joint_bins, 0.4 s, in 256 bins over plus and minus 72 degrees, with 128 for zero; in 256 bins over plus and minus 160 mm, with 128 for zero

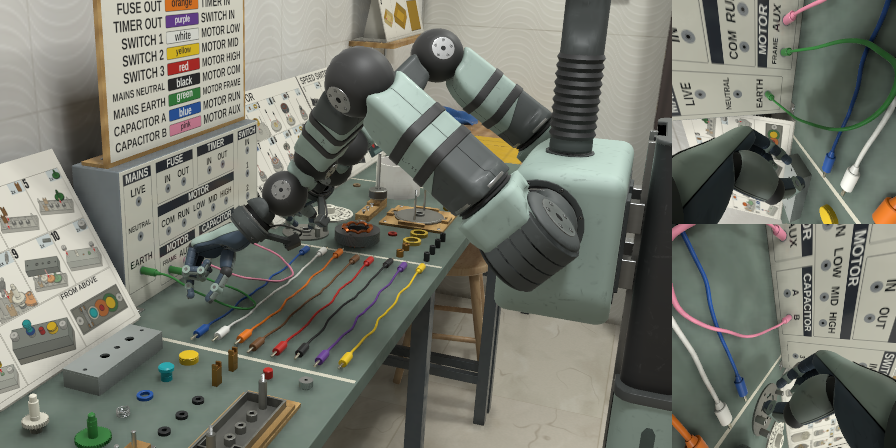R joints 132 -4 36 99 64 3 -12, 557 -170 65, 0 -59 -81, 100 0 0, 11, tips 12 23 105, 13 56 106, 5 36 62, -8 34 55. L joints 133 3 35 102 64 8 -15, 557 212 67, 1 59 -81, -100 0 0, 10, tips 12 -23 105, 13 -56 105, 5 -36 62, -8 -34 55. Torso joints 659. Base. Camera -43 1190 566, 34 -88 -32, -93 -37 3

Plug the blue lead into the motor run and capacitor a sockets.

123 127 126 128 127 132 131 33 128 128 128 128 128 128 128 128 128 128 128 128 123 126 126 127 127 132 131 33 128 128 128 128 128 128 128 128 128 128 128 128 128 128 128 128
